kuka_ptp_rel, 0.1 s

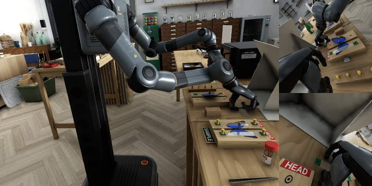R joints 28 16 -42 73 -1 -63 61, 644 -106 -2, 0 0 -100, 98 -19 0, 17, tips 17 23 107, 26 70 108, 6 44 75, -13 40 67. L joints 24 29 -18 95 62 -79 -42, 578 154 95, 0 0 -100, -34 94 0, 17, tips 17 -23 108, 26 -69 109, 6 -44 75, -13 -41 67. Torso joints 664. Base. Camera 323 -887 395, -16 92 -35, 99 14 -8

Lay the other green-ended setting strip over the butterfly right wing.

R: GRIP(10.9)
R: SET_thumb({thumb_x 0.0, thumb_y 1.6, thumb_z 0.0})
R: SET_index({index_x 0.0, index_y -1.0, index_z 0.0})
